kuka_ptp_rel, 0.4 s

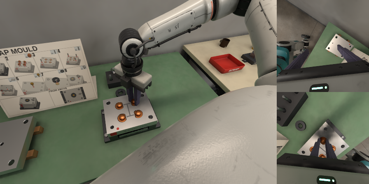R joints 114 45 -123 118 -81 69 139, 393 -197 105, -1 0 -100, -95 -30 1, 23. L joints 150 65 -133 115 115 -93 -27, 370 330 271, 0 0 -100, 93 36 0, 128. Torso joints 363. Base. Head -34 50. Camera 133 -43 527, 53 -36 -77, -56 -83 0

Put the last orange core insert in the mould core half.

R: PTP_REL {A1 0.08, A2 0.11, A3 0.05, A4 0.08, A5 0.01, A6 0.07, A7 -0.01}
R: GRIP(45.7)
